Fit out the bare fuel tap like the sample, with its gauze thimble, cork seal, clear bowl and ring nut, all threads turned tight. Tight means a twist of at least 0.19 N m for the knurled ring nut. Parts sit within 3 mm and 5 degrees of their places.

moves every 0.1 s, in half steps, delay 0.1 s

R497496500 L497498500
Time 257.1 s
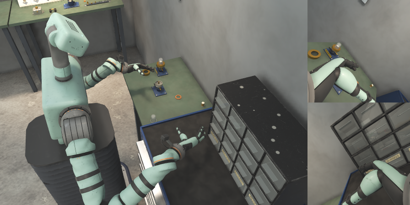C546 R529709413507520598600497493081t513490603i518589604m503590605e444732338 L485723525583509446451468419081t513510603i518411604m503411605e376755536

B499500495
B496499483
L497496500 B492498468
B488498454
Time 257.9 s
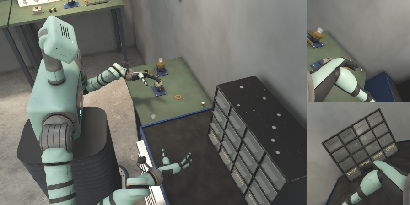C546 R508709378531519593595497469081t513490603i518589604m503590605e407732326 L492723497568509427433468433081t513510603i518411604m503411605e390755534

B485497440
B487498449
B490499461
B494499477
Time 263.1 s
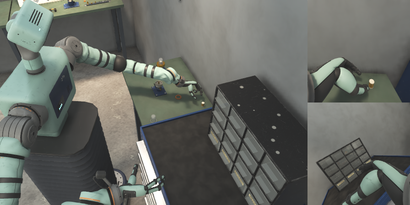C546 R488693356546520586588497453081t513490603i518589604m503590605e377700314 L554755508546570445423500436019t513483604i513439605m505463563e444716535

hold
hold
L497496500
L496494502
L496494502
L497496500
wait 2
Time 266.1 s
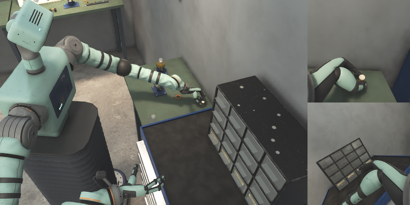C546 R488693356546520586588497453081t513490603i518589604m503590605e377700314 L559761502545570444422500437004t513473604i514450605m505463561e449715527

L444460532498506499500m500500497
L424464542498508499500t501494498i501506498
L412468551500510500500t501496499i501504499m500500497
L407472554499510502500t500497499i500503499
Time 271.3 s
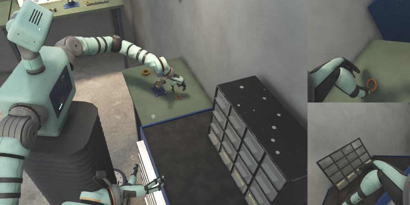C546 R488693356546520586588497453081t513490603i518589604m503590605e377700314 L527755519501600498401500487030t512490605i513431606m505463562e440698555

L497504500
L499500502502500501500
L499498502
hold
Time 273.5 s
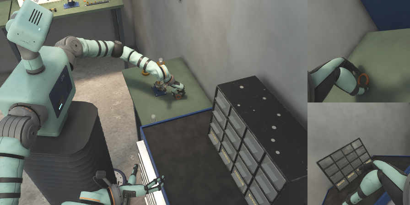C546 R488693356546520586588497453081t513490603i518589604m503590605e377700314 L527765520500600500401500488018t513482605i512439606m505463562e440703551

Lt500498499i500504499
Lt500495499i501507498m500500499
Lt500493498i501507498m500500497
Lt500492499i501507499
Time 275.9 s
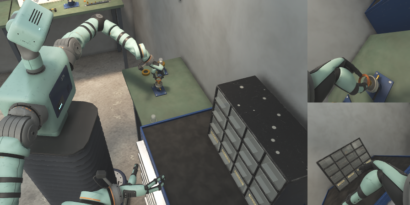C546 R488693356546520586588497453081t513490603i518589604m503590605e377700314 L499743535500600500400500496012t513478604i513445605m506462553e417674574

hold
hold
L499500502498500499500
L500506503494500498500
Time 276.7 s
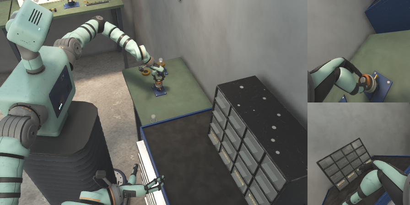C546 R488693356546520586588497453081t513490603i518589604m503590605e377700314 L500747535500600495400500497012t513478604i513445605m506462553e417677574

L498512499
hold
L497500500
hold
hold
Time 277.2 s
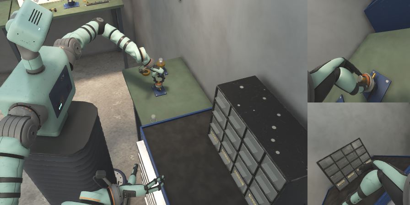C546 R488693356546520586588497453081t513490603i518589604m503590605e377700314 L500750535501600495400500497012t513478604i513445605m506462553e417679573

Lt501493498i501507498
Lt500497499i500502499m500501504
L499498502t500502500i500497500m500502507
Lt500504501i500495501m500500506
Li500495501m500500503
Lt500504501i500495501m500500502
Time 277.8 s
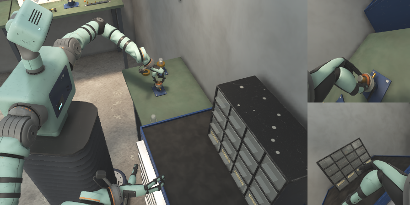C546 R488693356546520586588497453081t513490603i518589604m503590605e377700314 L500750535501600495400500497014t513479604i513441605m506464559e417679573

L497496500503500500500t500504501i500499500m500500503
L496494499506500499500
L496490499506500499500
L497488498506500499500t500499500
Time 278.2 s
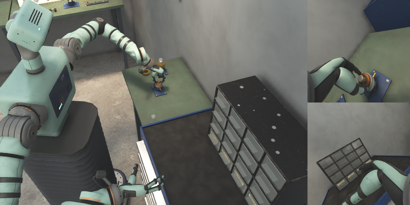C546 R488693356546520586588497453081t513490603i518589604m503590605e377700314 L499749536501600498400501497019t513483605i513439606m506463562e417679573

L497490498504500501500
hold
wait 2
L497498500t500494500i500505500
hold
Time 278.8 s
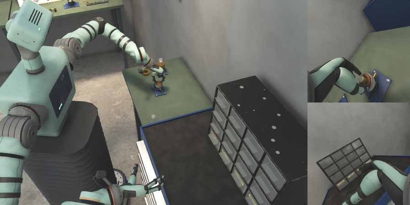C546 R488693356546520586588497453081t513490603i518589604m503590605e377700314 L499748535500600500400500497018t513482605i513439606m506463562e417679573

Lt500497500i500503500
L497498500t500494499i500505499
L497500500t500499500i500502500
L497502500
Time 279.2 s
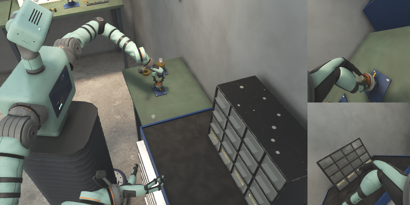C546 R488693356546520586588497453081t513490603i518589604m503590605e377700314 L499748535500600500400500497009t513476605i513445605m506463562e417679573

L497506500t500501500
L498508499
L498510499
L499510502i499500500
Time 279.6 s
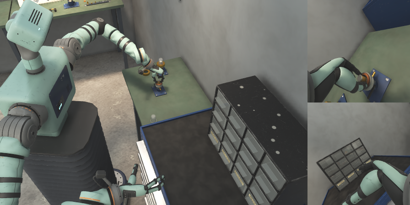C546 R488693356546520586588497453081t513490603i518589604m503590605e377700314 L499750535500600500400500497009t513476605i513446605m506463562e417680573

L499510502
L499512502
hold
Li500499500
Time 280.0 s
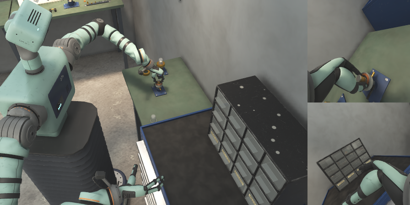C546 R488693356546519586588497453081t513490603i518589604m503590605e377700314 L499750535500600500400500497009t512476604i513446605m506463562e418680573

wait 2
L498506503t501506500i500493500
L499498502t501514500i500486500
L499496502t501519499i500482499
L499494502t500516499i500484499
L497490500t500505500i500494500
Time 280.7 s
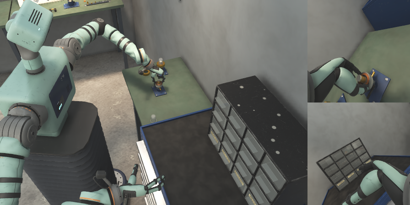C546 R488693356546520586588497453081t513490603i518589604m503590605e377700314 L499750535500600500400500497029t513489604i513432605m506463562e417680573

L497484498t499499501i500502501
L497478495
L497472488494502501500t500497500
L495474473487502500500i500502500
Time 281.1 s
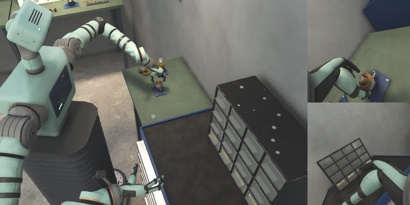C546 R488693356546520586588497453081t513490603i518589604m503590605e377700314 L499747534500600499400500497031t513491605i513431605m506463562e417677574

L491478460482502501500t500499500
L488488445476504502500
L486496430470506499500
L486504420464506500500
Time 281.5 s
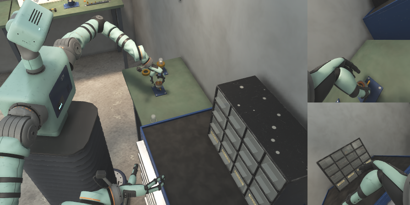C546 R488693356546520586588497453081t513490603i518589604m503590605e377700314 L497744524499599484400499499029t513490605i513432605m506463562e417678574

L486510418463504502500
L484512416463506502500
L484512416463506499500
L486512423464506500500
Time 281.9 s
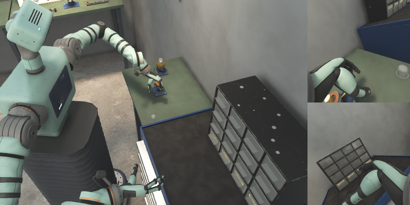C546 R488693356546520586588497453081t513490603i518589604m503590605e377700314 L494746504497590457400499504029t513490605i513432605m506463562e418689571

L487514432466506501500
L490514444472504501500
L492512458477502500500
L494510475484502500500
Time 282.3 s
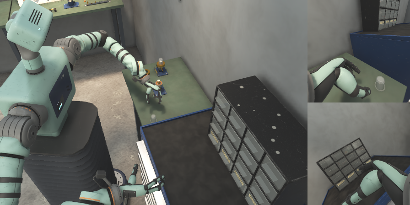C546 R488693356546520586588497453081t513490603i518589604m503590605e377700314 L492749489495578438400500508029t513490605i513432605m506463562e418698567

L495506486490502500500
L497502495
hold
hold
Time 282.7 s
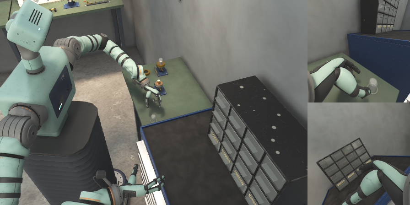C546 R488693356546520586588497453081t513490603i518589604m503590605e377700314 L491751486494574433400500509029t513490605i513432605m506463562e418699567

hold
L499504494t500498500i500502500
L498514486t500494499i500506499m500500499
L496526476t500499500i500502500m499500500
L495534468t500499500
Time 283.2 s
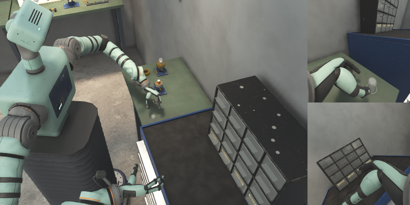C546 R488693356546520586588497453081t513490603i518589604m503590605e377700314 L491753484494574433400500509024t513487604i513435605m506463562e418704564

L495534468t500501500m500500501
L497528472i500499500
L496516482
L496508492
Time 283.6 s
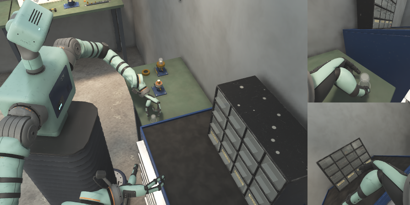C546 R488693356546520586588497453081t513490603i518589604m503590605e377700314 L490761477494574433400500509025t513487604i513434605m505463562e418712559

hold
L498498499
hold
hold
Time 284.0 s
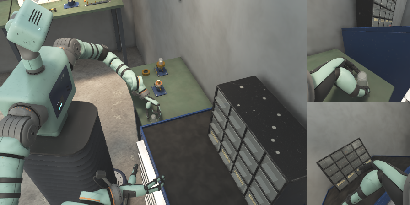C546 R488693356546520586588497453081t513490603i518589604m503590605e377700314 L490761477494574433400500509026t513487604i513434605m505463563e418713558

L499492507t500498500i500502500
L500486513t500496500i500504500m500500499
L501480521501502498500t500499500i500502500m499500500
L503474532505506497500t500496500i500503500m500500499
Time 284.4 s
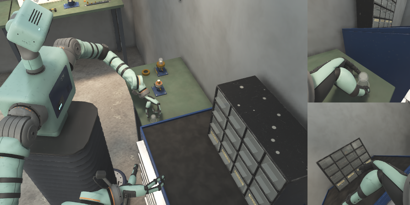C546 R488693356546520586588497453081t513490603i518589604m503590605e377700314 L490760478494574433400500509023t513485604i513436605m505463562e418710561

L504470544509512495500t500501500i500499500m500500501
L505470555512518491500e532406537
L506472563516522490500
L508474567520524488500
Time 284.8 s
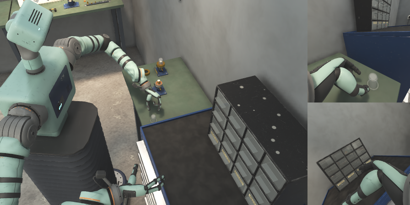C546 R488693356546520586588497453081t513490603i518589604m503590605e377700314 L491755487492578439402504518022t513485604i513436605m505463563e422697566

L511472570521526486500
L511474570523528487500m500500499
L508474567521528486500
L505474568520528488500
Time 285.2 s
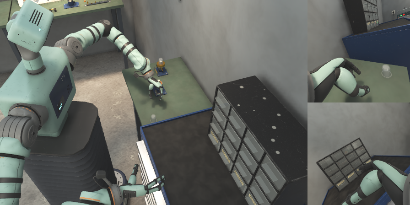C546 R488693356546520586588497453081t513490603i518589604m503590605e377700314 L495749505490589456409509540023t513486604i513436605m505463563e423680571

L505474568521528486500
L508476567521528486500
L509478566521528486500
L508478565521528486500
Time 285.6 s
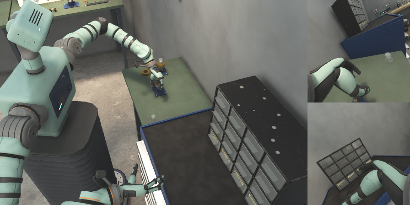C546 R488693356546520586588497453081t513490603i518589604m503590605e377700314 L497744521492596473420510560023t513486604i513436605m505463562e420678573

L506488558523526487500
L506500548523526487500
L503510532519522489500
L500514520515518491500
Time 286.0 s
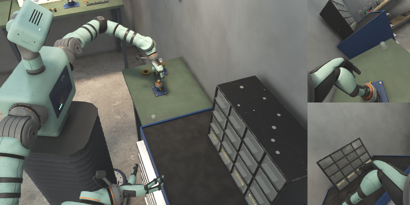C546 R488693356546520586588497453081t513490603i518589604m503590605e377700314 L499743533498599490435506576023t513486604i513436605m505463562e420678573

L498514509511514493500
L499510502507508495500
L498504499
hold
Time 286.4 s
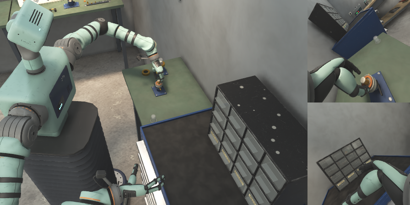C546 R488693356546520586588497453081t513490603i518589604m503590605e377700314 L499747535502600497442504582023t513486604i513436605m505463562e420680572

L497498500501500498500
hold
hold
L499498502t500497500i500503500
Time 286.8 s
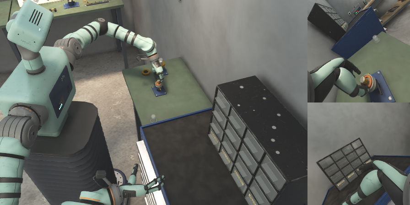C546 R488693356546520586588497453081t513490603i518589604m503590605e377700314 L499747535503600497442504582023t513486604i513436605m505463562e420680573

L499500502t500495500i500505500
L499500502
L497502500t500496500i500505500
L498504499t500496500i500505500
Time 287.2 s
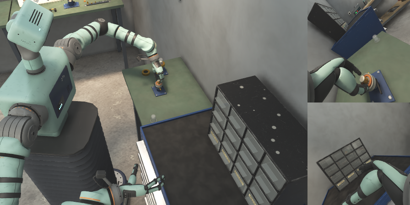C546 R488693356546520586588497453081t513490603i518589604m503590605e377700314 L499747536502600497442504582017t513482604i513440605m505463562e420680572

L498504499i500505500
L498504499t500496500
L497504500t500499500
L497504500t500494499i500506499m500500499
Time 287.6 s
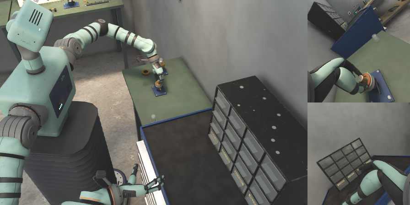C546 R488693356546520586588497453081t513490603i518589604m503590605e377700314 L499749536502600497442504582011t513478604i513445605m505463562e420681572

L498506499t499500500i500501500m500500501
L498508499t500496499i500504499m500500499
L497508500t500500501i500497500m500500501
L499510502i500498500
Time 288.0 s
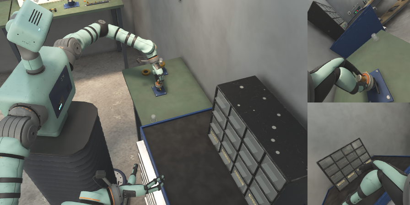C546 R488693356546520586588497453081t513490603i518589604m503590605e377700314 L499750536503600497442504582007t512476604i513448605m505463562e420682572

L499510502
L499512502499500502500t500501501
hold
Lt500502500
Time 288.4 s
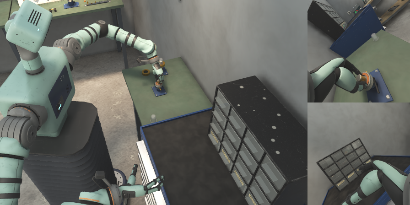C546 R488693356546519586588497453081t513490603i518589604m503590605e377700314 L499751536502600497442503581007t513475604i513446605m505463563e421683572

hold
L498510499t500506500i499497500
L497504500t500512500i499489500
L499498502t501519500i500482500
L499496502t501522500i500481500e502490501
L496494502t500523500e502490501
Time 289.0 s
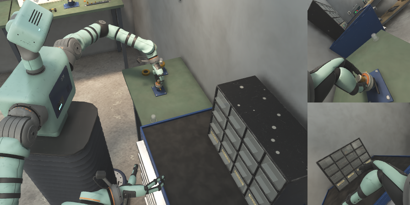C546 R488693356546520586588497453081t513490603i518589604m503590605e377700314 L499750535502600497442504582017t513479603i513435605m505463563e421682572

L493490505t500522500i500498500
L496482502t500502500i500504500
L498472496499498502500t500493501
L497468490496496502500t500491501
